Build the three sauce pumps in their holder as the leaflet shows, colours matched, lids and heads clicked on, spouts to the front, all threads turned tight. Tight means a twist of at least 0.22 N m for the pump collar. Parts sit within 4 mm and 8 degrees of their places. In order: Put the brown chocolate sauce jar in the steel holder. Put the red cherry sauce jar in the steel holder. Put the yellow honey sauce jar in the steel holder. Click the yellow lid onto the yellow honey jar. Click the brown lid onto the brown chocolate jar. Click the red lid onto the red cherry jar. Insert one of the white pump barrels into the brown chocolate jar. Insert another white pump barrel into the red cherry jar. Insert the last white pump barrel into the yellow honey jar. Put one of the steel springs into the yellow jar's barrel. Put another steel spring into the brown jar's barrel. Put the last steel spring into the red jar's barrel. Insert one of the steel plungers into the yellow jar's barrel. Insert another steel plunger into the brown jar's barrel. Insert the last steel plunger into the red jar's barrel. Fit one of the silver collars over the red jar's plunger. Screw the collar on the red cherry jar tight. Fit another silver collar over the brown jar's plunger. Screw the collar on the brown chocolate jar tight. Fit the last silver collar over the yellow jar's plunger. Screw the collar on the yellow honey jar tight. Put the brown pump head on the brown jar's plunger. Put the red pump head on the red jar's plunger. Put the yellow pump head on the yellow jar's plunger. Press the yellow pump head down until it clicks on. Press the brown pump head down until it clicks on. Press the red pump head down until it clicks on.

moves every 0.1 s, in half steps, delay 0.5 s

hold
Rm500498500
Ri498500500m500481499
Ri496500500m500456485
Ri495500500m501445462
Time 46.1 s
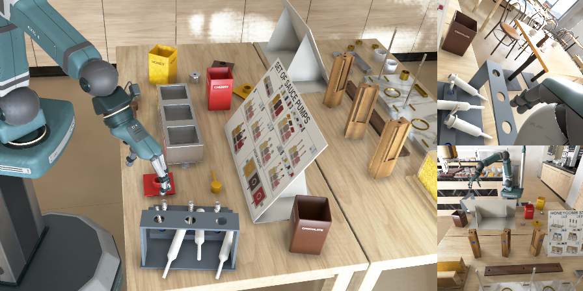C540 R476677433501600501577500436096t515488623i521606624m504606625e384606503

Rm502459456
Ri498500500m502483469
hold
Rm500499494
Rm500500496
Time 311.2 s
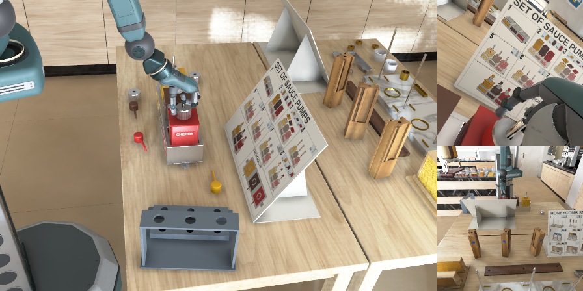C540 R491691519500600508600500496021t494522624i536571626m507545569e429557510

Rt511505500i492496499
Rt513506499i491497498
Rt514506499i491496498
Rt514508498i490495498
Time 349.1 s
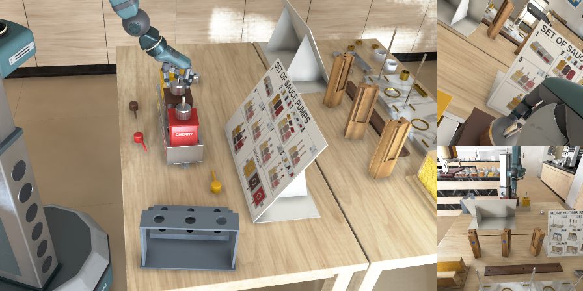C540 R485688546500600508600500493025t515519625i515574625m507545563e412560538

Rt491509499i508491499
Rt501510500i500491499
Rt507511501i495490499
Rt509508501i495492499m500500501
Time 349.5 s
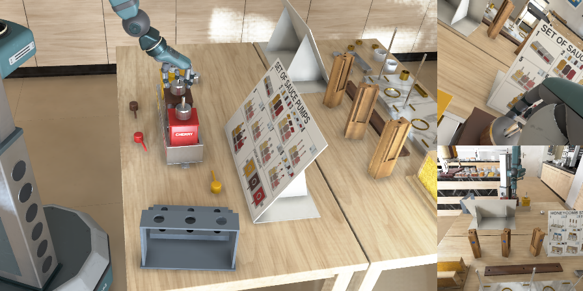C540 R485689546500600508600500493031t509515625i520578625m506545566e412560538

Rt508506501i495493499
Rt509505500i494494498
Rt510504500i492495498
Rt512504499i491495498
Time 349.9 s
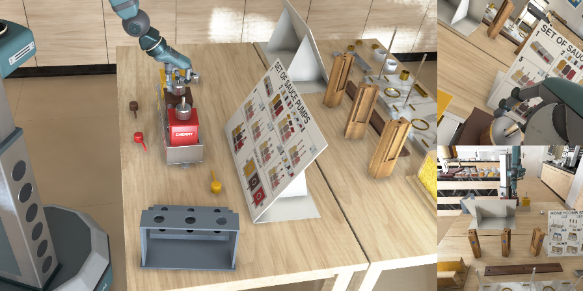C540 R485689546501600508600500493015t494526624i535567625m506545568e412560538

Rt513505499i491495498
Rt513506498i491494498
Rt512508498i491494498
Rt511509498i493493498
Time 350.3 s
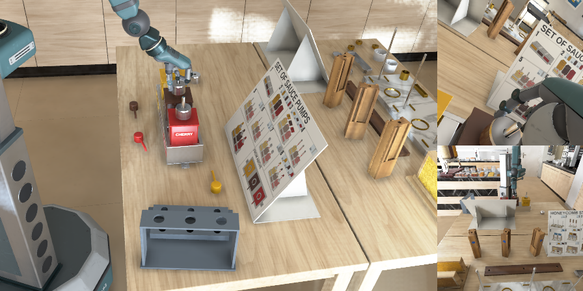C540 R485688546501600508600500493014t497526625i533567625m506545569e412560538

Rt506500500i495501500m500500501
Rt503498500i497503500
Rt501496500i499505500
Rt498497500i502504500
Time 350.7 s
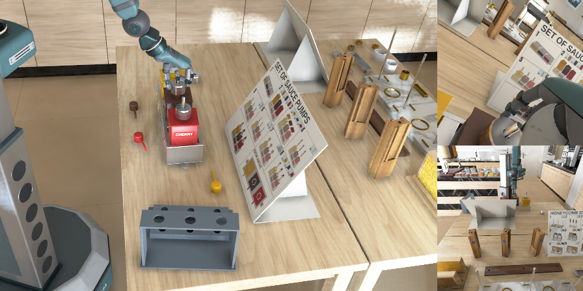C540 R485689546501600508600500493023t506520625i523571625m506545569e412560538

Rt491500500i510501500
Rt483504500i516496500
Rt482508499i518492500
Rt488509499i512491500
